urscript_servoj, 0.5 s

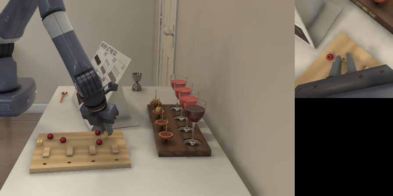R joints 41 57 85 38 52 49, 469 -210 868, 23 44 -87, 89 -45 0, 16. Torso joints 570. Base. Camera 500 -1331 1348, 9 95 -31, 100 -8 3
servoj([0.7112, 1.0009, 1.4820, 0.6602, 0.9065, 0.8475])
rq_move(217)
set_torso([0.570])
set_base([0.000, 0.000, 0.0000])

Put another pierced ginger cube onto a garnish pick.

servoj([0.5621, 0.8893, 1.4394, 0.7313, 0.8104, 1.3203])
rq_move(233)
